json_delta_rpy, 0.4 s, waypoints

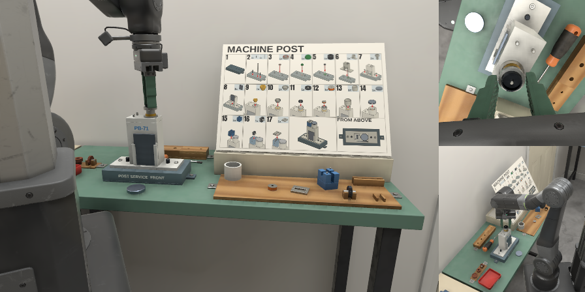R 266 -248 191, 0 0 -100, 100 -3 0, 32. Camera -490 -96 303, 88 -39 -28, -40 -91 -1

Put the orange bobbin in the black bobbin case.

{"arm": {"position": {"x": -15.0, "y": -15.3, "z": 20.0}, "rotation": {"roll": -0.1, "pitch": 0.0, "yaw": 0.0}}}
